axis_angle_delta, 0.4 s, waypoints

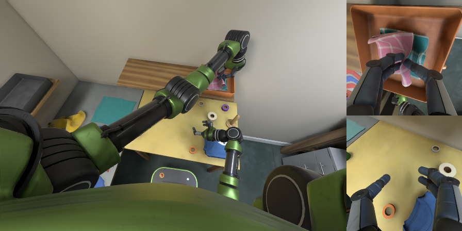R 441 -118 171, 61 43 -67, 57 -82 0, 59, tips 0 -39 146, 12 38 147, -12 37 147. L 673 -200 382, 11 24 -96, -3 -97 -25, 0, tips 0 6 141, 12 -8 145, -12 -8 145. Base. Camera 97 6 957, 45 6 -89, 13 -99 0

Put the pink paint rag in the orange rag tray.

right position: 0.0 0.0 0.0; gripper: 6.0; thumb: 0.0 0.0 0.0; index: 0.0 0.0 0.0; middle: 0.0 0.0 0.0
left position: 0.0 -0.6 -0.6; rotation: 0.86 -0.51 0.00 0.7; thumb: 0.0 -1.4 -0.7; index: 0.0 1.3 -0.5; middle: 0.0 1.3 -0.6
base: 0.0 0.0 0.0
